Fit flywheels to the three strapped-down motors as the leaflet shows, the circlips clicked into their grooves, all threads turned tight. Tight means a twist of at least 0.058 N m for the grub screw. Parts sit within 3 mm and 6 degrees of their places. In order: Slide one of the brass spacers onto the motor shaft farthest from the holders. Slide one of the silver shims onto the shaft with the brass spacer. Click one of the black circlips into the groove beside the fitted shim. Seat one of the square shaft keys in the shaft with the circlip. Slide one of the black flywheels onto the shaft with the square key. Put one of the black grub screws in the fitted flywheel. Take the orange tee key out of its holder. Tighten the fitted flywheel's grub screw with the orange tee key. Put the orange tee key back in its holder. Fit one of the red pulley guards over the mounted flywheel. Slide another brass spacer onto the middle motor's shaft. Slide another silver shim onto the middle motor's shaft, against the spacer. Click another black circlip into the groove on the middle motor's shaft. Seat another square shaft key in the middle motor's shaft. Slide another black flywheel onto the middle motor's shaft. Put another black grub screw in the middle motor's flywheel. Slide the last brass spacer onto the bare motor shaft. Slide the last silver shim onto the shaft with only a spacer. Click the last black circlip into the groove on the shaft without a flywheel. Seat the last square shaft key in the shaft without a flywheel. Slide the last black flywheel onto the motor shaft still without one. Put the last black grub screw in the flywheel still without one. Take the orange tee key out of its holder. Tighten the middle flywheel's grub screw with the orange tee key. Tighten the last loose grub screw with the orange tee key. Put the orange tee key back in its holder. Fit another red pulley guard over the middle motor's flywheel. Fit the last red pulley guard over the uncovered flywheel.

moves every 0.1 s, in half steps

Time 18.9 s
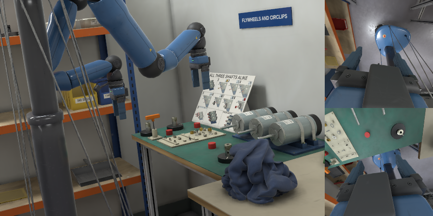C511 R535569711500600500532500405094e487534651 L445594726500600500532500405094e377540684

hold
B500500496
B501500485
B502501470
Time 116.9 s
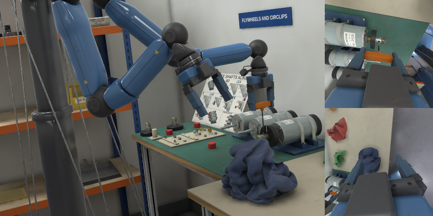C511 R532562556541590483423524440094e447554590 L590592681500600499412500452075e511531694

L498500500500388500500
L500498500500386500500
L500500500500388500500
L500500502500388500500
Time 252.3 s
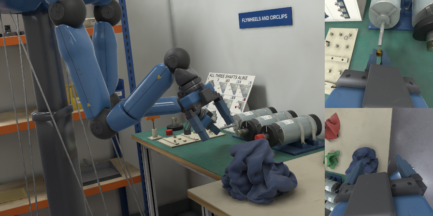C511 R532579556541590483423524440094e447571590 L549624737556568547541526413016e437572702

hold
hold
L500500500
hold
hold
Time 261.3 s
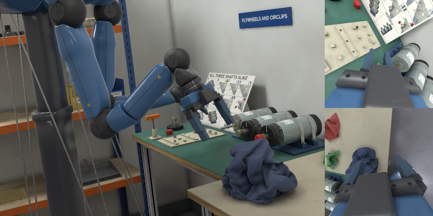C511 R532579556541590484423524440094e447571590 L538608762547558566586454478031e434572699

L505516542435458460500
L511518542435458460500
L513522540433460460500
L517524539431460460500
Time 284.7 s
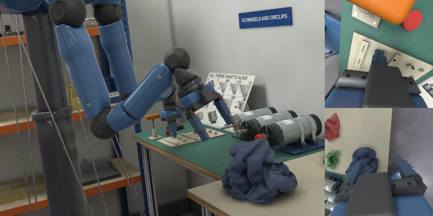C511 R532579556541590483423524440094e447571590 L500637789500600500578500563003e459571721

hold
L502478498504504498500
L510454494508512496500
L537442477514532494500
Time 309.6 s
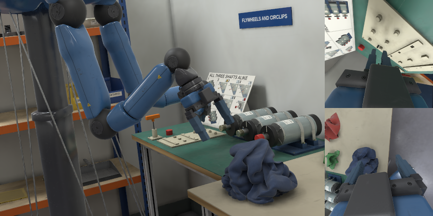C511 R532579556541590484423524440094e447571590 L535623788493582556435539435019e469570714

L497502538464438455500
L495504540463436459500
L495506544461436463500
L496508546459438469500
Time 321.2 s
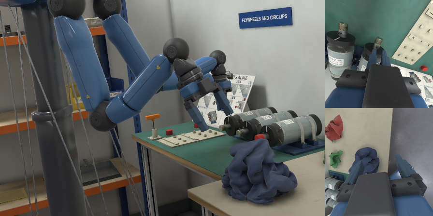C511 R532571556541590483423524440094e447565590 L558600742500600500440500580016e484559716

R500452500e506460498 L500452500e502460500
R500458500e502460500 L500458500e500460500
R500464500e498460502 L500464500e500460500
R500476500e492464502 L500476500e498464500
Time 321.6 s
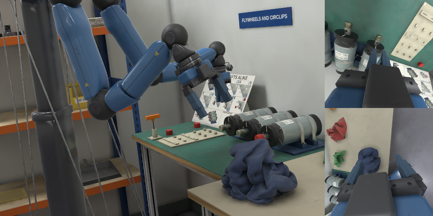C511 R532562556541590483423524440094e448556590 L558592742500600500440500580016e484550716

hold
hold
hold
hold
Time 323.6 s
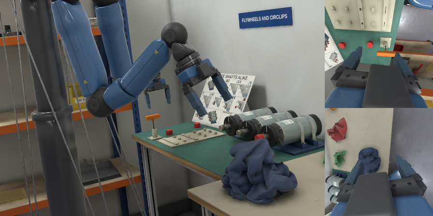C511 R532561556541590484423524440094e447554590 L484599798504600507405506468094e455554718

L435532544490470504500
L461532527488482504500
L482530513490490504500
L494524502494496504500
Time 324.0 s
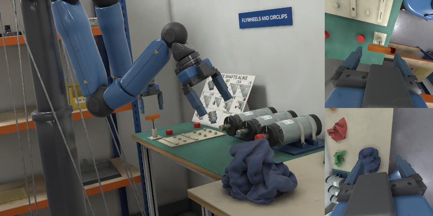C511 R532561556541590483423524440094e447554590 L477606803501600500410501456094e455553726

L498516500
L500510500
L500504500
L500502500
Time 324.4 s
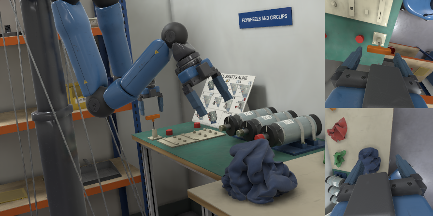C511 R532561556541590483423524440094e447554590 L477608803500600499410500456094e455552726

hold
hold
hold
hold
L500514498
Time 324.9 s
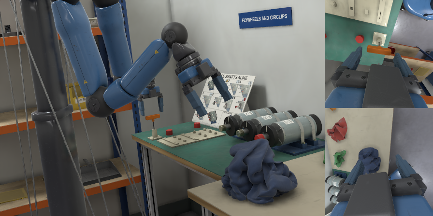C511 R532561556541590483423524440094e447554590 L477609803500600500410500456094e455552726

L500530498500498500500
L500532498
L502528500
L500520500
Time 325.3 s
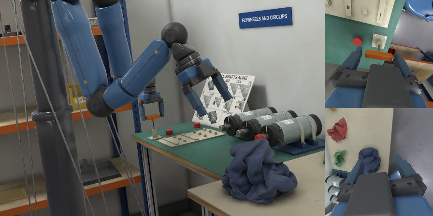C511 R532561556541590483423524440094e447554590 L477616802500600499411500455094e455552726

L500512500
L500506500
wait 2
L500500500500500500460
L500500500500500500460
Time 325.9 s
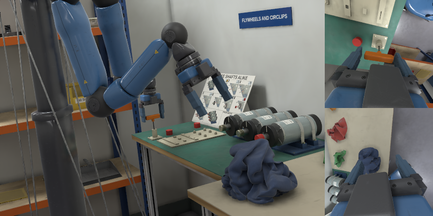C511 R532561556541590483423524440094e447554590 L477617802500600499411500455094e455552726

L500500500500500500460
hold
hold
L500498500500500500460
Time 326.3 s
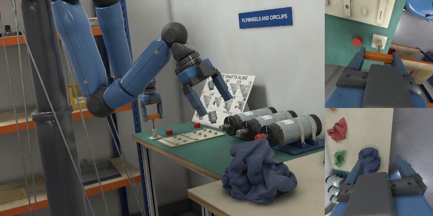C511 R532561556541590483423524440094e447554590 L477617802500600499411500455075e455552726

L500500500500500500490
L500500500500500500490
L500500500500500500490
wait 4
L500482500
L500464500
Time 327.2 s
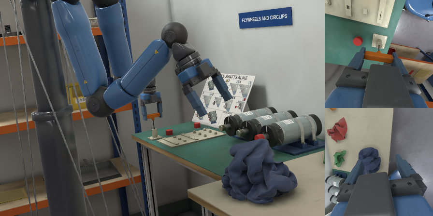C511 R532561556541590483423524440094e447554590 L477614802500600500411500455075e455553726

L498458500
L500454498500498500500
L508450494506488498500
L518448487512476496500
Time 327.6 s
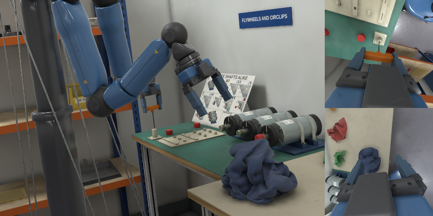C511 R532561556541590483423524440094e447554590 L478604801501600503414502449075e455553724

L543450465514456492500
L566456444512438488500
L574466435506430486500
L572474436499426484500
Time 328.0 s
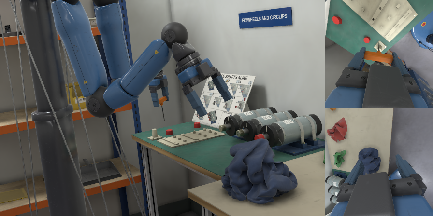C511 R532561556541590483423524440094e447554590 L492594789506599512447513416075e454555714

L568480440497424484500
L564484444495424484500
L562486446491424484500
L560488446489424484500
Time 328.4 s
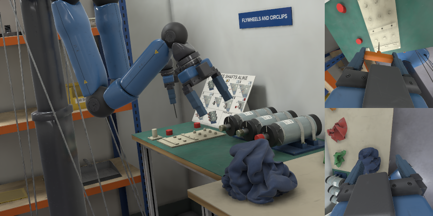C511 R532561556541590483423524440094e447554590 L506591777510599513505513401075e453555709

L558488446489424484500
L556488448489422484500
L556488450488422486500
L554488450486422486500
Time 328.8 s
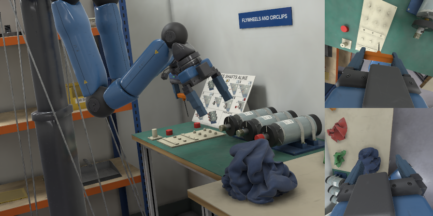C511 R532561556541590483423524440094e447554590 L519588765513598512561502421075e454555708

L554490450486422486500
L554490450486422486500
L554488450486422488500
L554488450484420489500
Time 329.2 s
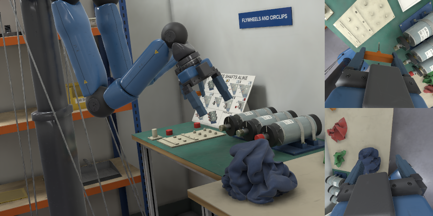C511 R532561556541590483423524440094e447554590 L531586754515598510595489471075e457555709

L554490448484420489500
L556488448484420491500
L558488446482420493500
L558488446482420493500
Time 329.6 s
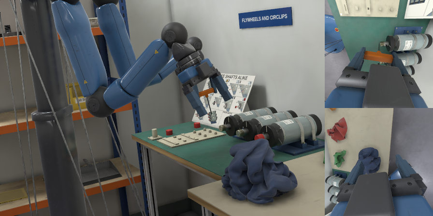C511 R532561556541590483423524440094e447554590 L544583742516598507593483533075e464554710

L560490444482420495500
L564490440482420497500
L568492436482420499500
L570496432484422503500
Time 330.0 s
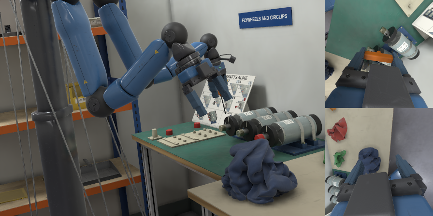C511 R532561556541590483423524440094e447554590 L558582728513599504556489582075e475551710

L564502436486432508500
L554510444490444512500
L535520463494460514500
L515526481496474514500
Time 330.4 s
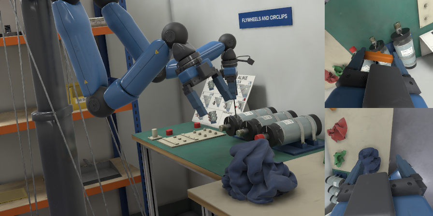C511 R532562556541590483423524440094e447554590 L569585718502600501521498598075e489546708

L502522494
L498516500
L498510500500500500500
L500504500
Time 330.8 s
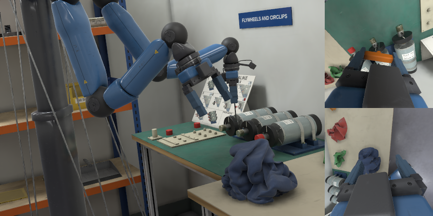C511 R532561556541590483423524440094e447554590 L569589717500600501518499598075e491545708

L500502500
hold
hold
hold
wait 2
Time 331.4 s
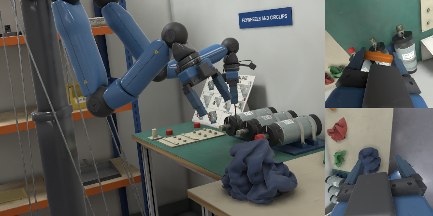C511 R532561556541590483423524440094e447554590 L569589717500600501518499598075e491545708

hold
L514500488498500500500
L527502477
L531504475498500500500
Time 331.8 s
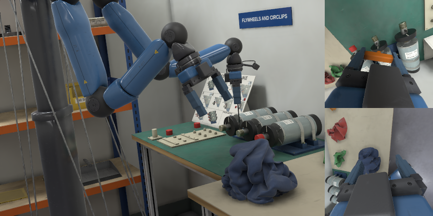C511 R532561556541590483423524440094e447554590 L573589714500600500518500598075e494544708

L527504479498502500500
L516506487498502500500
L504510496
L500512500
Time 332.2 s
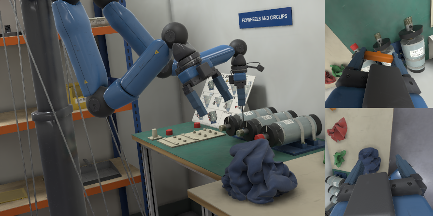C511 R532561556541590483423524440094e447554590 L576592712499600499519501598075e497542707

L498510502
L498506502
L500502500
hold
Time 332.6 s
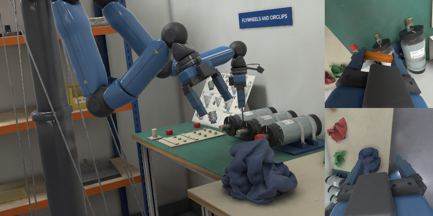C511 R532561556541590483423524440094e447554590 L575593712499600499519501598075e496542707

hold
L500500500500548498500
L500502500500596498500
L500502498500612498500
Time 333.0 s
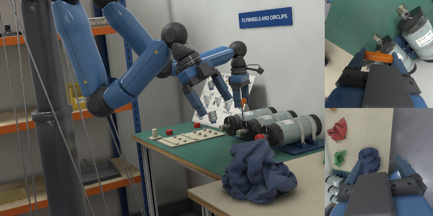C511 R532561556541590483423524440094e447554590 L575593712499600499562501579075e496542707

L500502498500612500500
L500502498500614500500
L500500500500614498500
L500500500500612498500
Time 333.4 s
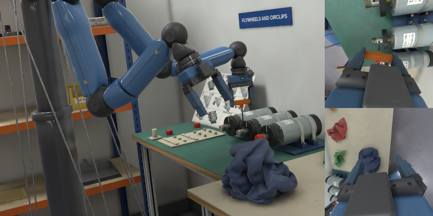C511 R532561556541590483423524440094e447554590 L575593712499600500600501503075e496542707

L500500500500612498500
L500500500500614498500
L500500500500614498500
L500500500500612498500
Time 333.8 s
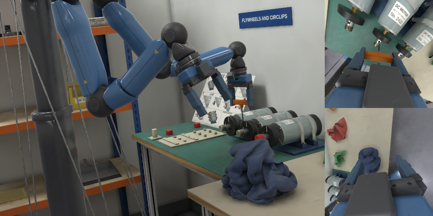C511 R532561556541590483423524440094e447554590 L575593712501600500566500425075e496543706

L500500500500612498500
L500500500500614498500
L500500500500614498500
L500500500500612500500
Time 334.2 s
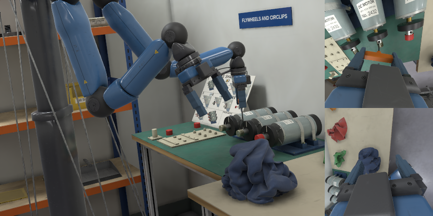C511 R532561556541590483423524440094e447554590 L575593712501600500485500401075e495543707

L500500500502614500500
L500500500500614498500
L500500500500612498500
L502500500500612498500
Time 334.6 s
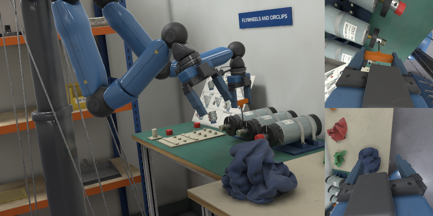C511 R532561556541590483423524440094e447554590 L575593712501600499415501448075e495543707

L502500500500614498500
L502500500500614498500
L502500500500612498500
L502500500500614498500
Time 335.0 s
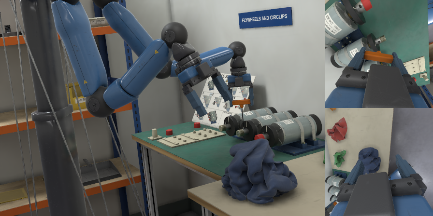C511 R532561556541590483423524440094e447554590 L575593712500600498405501533075e496542707

L500500500500614498500
L500500500500612496500
L500500498500602496500
L502496498500556498500
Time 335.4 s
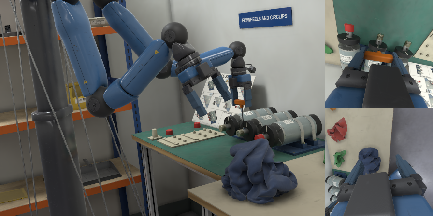C511 R532561556541590483423524440094e447554590 L575593712500600498456502590075e496542707

L502492500500508500500
L500488500500488500500
L500488500500478498500
L498496500500444500500
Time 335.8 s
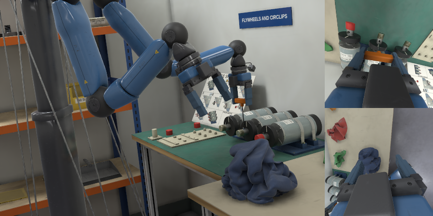C511 R532561556541590483423524440094e447554590 L576592712501600498444502583075e496542707

L498498500500406502500
L498498500500390502500
L498500500500388500500
L498500500498388500500
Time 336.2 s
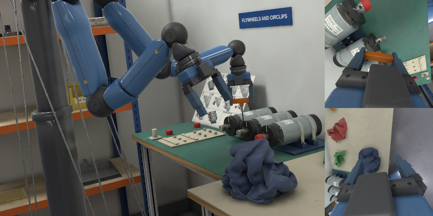C511 R532561556541590483423524440094e447554590 L575592712501600499401502513075e495543707

L498500500498388502500
L500498500500388502500
L500498500500388502500
L500498500500388500500
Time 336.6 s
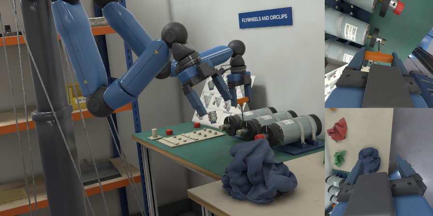C511 R532561556541590483423524440094e447554590 L575592712501600499426501433075e495543707

L498500500498386500500
L498500498498388500500
L500498500500388502500
L500498500500388502500
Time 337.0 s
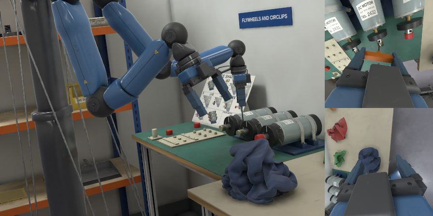C511 R532561556541590483423524440094e447554590 L575592712501600500504500400075e495543707

L500500498498386500500
L500500498498388500500
L500500500500388500500
L500498500500386502500
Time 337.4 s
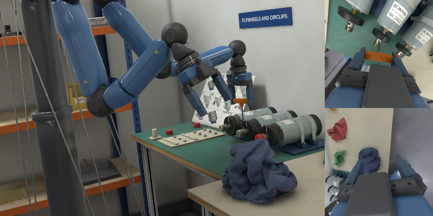C511 R532561556541590483423524440094e447554590 L575592712500600501579500439075e496543706

L500498500498388502500
L500498500498388500500
L500500500500388500500
L500500500500388500500
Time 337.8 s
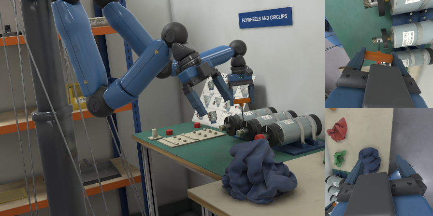C511 R532561556541590483423524440094e447554590 L575592712499600500598501521075e496542707

L500498500500386500500
L500498502500386502500
L500500502498396502500
L500504500500436500500
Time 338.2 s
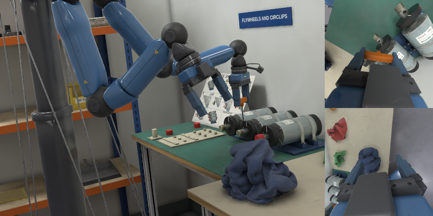C511 R532561556541590483423524440094e447554590 L575592712499600499554502584075e497542707

L500508500
L500506500500498500500
hold
hold
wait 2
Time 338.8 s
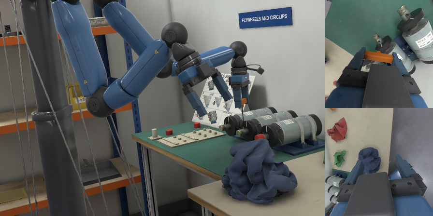C511 R532561556541590483423524440094e447554590 L575593712499600499550501586075e497542707

L500500500500548500500
L498502498500598498500
L498502498500614498500
L500502498500614498500
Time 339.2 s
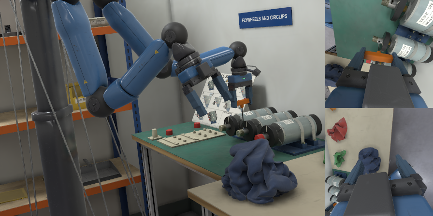C511 R532561556541590483423524440094e447554590 L575593712499600500590501543075e496542707

L500500500500614500500
L500500500500616500500
L498500500500614498500
L498500500500614498500
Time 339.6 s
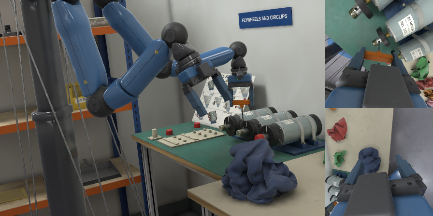C511 R532561556541590483423524440094e447554590 L575593712500600500590500457075e496542706

L498500500500616498500
L500500500502616498500
L500500500502616500500
L500500502500614500500
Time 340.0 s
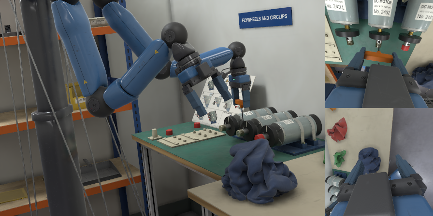C511 R532561556541590483423524440094e447554590 L575593712501600500523500403075e495543706

L500500502500614500500
L500500502502616498500
L500500500502616498500
L500500502502614498500
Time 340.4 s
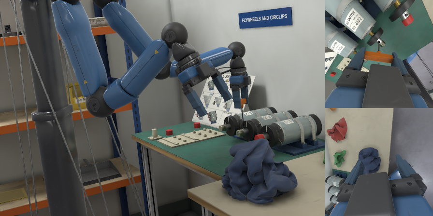C511 R532561556541590483423524440094e447554590 L575593712501600499439500421075e495543707

L500500502500616498500
L502500502500616500500
L502500500502614500500
L500500500502614498500
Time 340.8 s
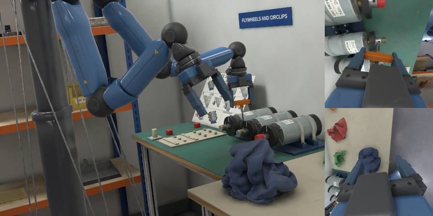C511 R532561556541590483423524440094e447554590 L575594712500600498400500497075e496542707

L500500500502616496500
L500500500502616498500
L502500500502616498500
L502500500500606498500
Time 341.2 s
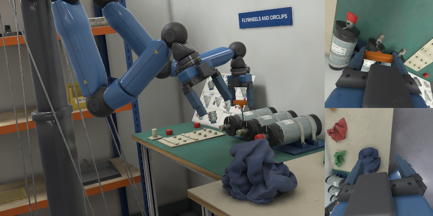C511 R532561556541590483423524440094e447554590 L575594712500600498436501577075e496542707

L500496500500558498500
L500492500500508498500
L500490500500488500500
L500488500500478500500
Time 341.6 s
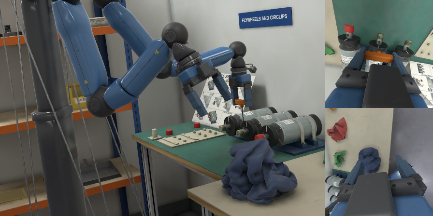C511 R532561556541590483423524440094e447554590 L576593712500600498453502588075e496542707

L498494500500442500500
L498498500500406500500
L500500502500392502500
L500500502498388502500
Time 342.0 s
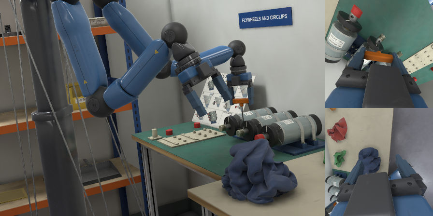C511 R532561556541590483423524440094e447554590 L575592712501600499410501545075e496542707

L500498500498388500500
L498498498500388500500
L498500498500388502500
L498500500498388502500
